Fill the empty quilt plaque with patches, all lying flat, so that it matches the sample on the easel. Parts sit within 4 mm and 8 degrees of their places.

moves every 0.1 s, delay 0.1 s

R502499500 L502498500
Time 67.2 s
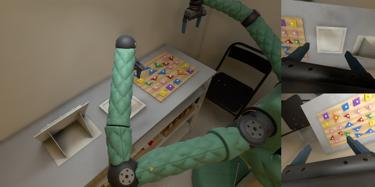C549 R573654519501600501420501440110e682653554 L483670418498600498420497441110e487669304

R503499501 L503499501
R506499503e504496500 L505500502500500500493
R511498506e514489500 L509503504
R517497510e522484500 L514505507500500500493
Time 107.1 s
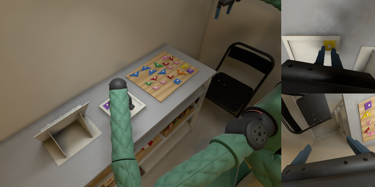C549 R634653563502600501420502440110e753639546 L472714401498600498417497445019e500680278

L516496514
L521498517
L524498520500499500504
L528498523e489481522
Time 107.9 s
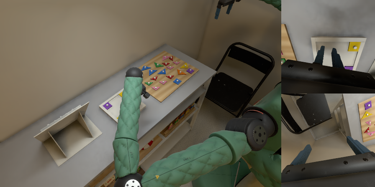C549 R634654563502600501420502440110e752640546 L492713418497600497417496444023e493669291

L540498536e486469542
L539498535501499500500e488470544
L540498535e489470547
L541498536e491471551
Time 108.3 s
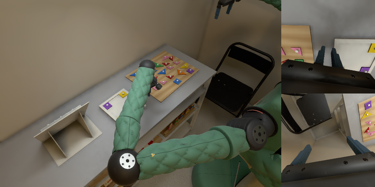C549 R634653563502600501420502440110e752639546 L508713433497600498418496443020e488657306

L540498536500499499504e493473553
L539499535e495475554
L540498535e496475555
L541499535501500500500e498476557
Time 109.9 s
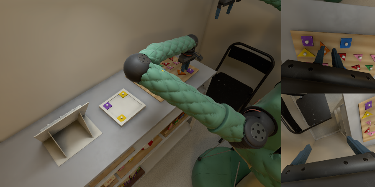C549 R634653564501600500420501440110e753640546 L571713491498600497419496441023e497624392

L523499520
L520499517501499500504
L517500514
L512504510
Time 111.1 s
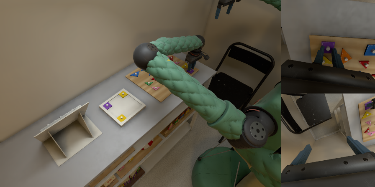C549 R634654564501600500420501440110e752639546 L584723503498600497420496440024e506626413

L500505499e500507506
Le500506505
hold
L500499499501500500496
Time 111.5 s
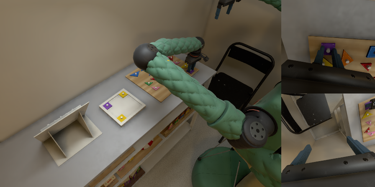C549 R634654564501600500420501440110e752640546 L584725503498600497420497440024e506627414

hold
hold
L500498499500500500496
hold
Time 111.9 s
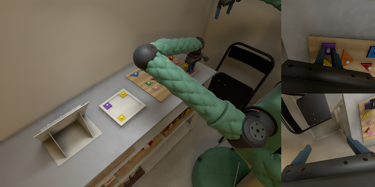C549 R634653564501600500420501440110e752639546 L584725503498600498420497440016e505627414

L500498498500500500496
hold
L500499499500500500497
L500499499
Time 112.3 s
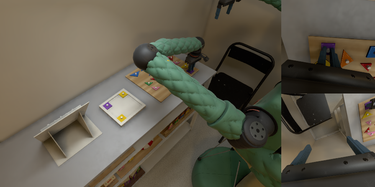C549 R634653564501600500420501440110e752639546 L585725503498600498420497440011e505627414

L500499499500500500497
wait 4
L499500498
hold
hold
L499500498
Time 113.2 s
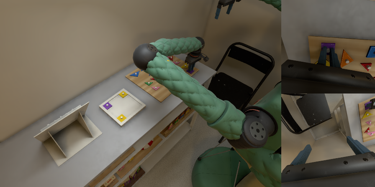C549 R634653564501600500420501440110e752639546 L584725503498600498420497440011e505627414

hold
L499499498
L500494498
L500487498
L499479497
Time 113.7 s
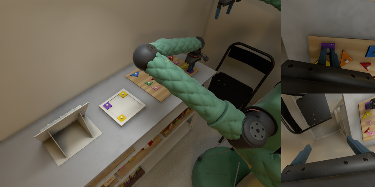C549 R634654564501600500420501440110e752639546 L584724503498600498420497440011e505627413

L497474496e500492493
L493476493e498493490
L489481490e495497487
L484490485e491503484
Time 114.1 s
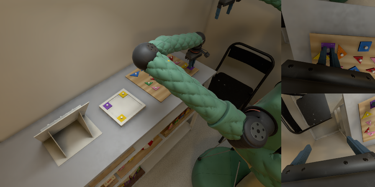C549 R634653564501600500420501440110e752639546 L582714501498600498420497440011e504622407

L479495482e488505480
L474498477e484507474
L471498473500501500500e483509469
L467499469e482510463
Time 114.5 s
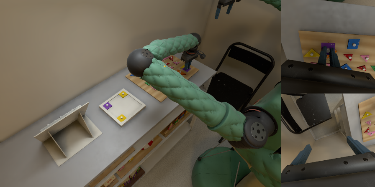C549 R634653564501600500420501440110e752639546 L573713493498600498420497440011e500623399

L463499467e481512459
L460498465e481513454
L461498465e484514453
L461499464e486516452
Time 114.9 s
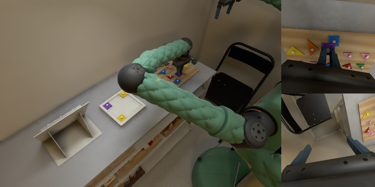C549 R634653563501600500420501440110e753639546 L558713480498600498419497441011e492626379

L460499464e487518451
L460498464e489518452
L459499464e491519451
L460499464e493520452
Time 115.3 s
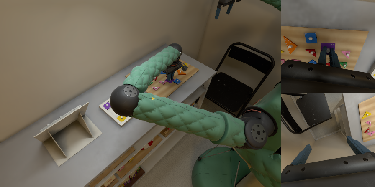C549 R634653564501600500420501440110e753640546 L542713466498600498419497441011e487633357

L460499464499501500500e495521453
L460498464e497522453
L461499465e499522455
L460499465e501523456
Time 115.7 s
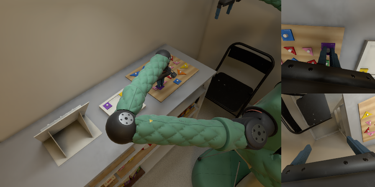C549 R634653563501600500420501440110e753640546 L525713451498600498419497442011e485641335

L460499465e503524458
L462499466e504524460
L463499467500501501500e506523464
L467499470e506520469
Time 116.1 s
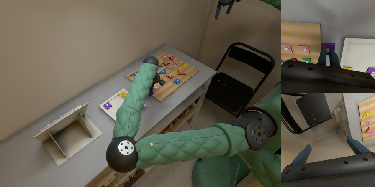C549 R634653563502600500420501440110e752640546 L509713437498600498419497442011e486652315

L471499473e505518475
L475499478e504514481
L479500481e504512485
L485503485e503509491
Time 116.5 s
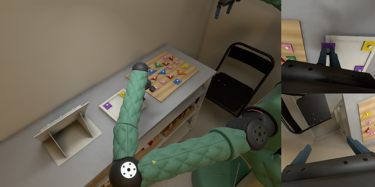C549 R634653563502600501420502440110e753639546 L496714427498600498418497442011e489661301

L489506489
L493510493
L497512496
L500511498
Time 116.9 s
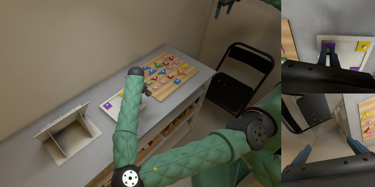C549 R634653563502600501420502440110e752640546 L492717422498600498418497442011e491665296

L501508499
L501503500
hold
hold
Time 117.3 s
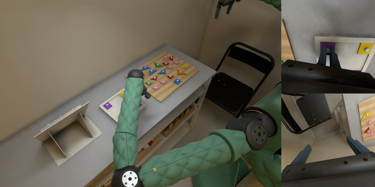C549 R634653563502600501420502440110e752640546 L492721422498600498418497442011e491667296

hold
hold
L502498500
L503497501
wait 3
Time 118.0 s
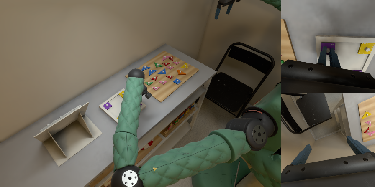C549 R634653563502600501420502440110e752640546 L492720423498600498418497442011e491666296

L501500500
L501502500
L501503500
L501503500
L501502500
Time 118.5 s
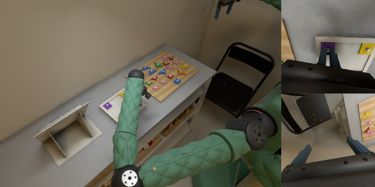C549 R634653563502600501420502440110e752640546 L492722423498600498418497442011e491667296

L501501500
hold
hold
hold
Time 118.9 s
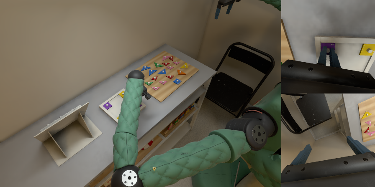C549 R634653563502600501420502440110e752640546 L492723423498600498418497442011e491667296

L502498500
L503499500
L503499500
L503498499
L503498499
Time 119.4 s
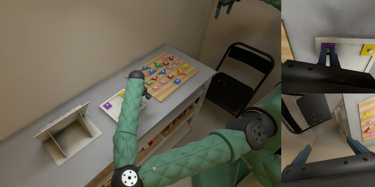C549 R634653563502600501420502440110e752640546 L493723423498600498418497442011e491667296

hold
hold
L502499500500500500508
hold
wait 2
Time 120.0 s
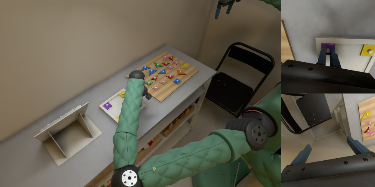C549 R634653563502600501420502440110e752640546 L493723423498600498418497442019e491667296

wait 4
L501493499
L501487499
L502481501
L504479504
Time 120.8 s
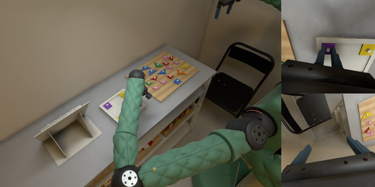C549 R634653563502600501420502440110e752640546 L493721423498600498418497442019e491667296

L507480510
L510484516500500500504e494479522
L514491523
L517495530500499500500
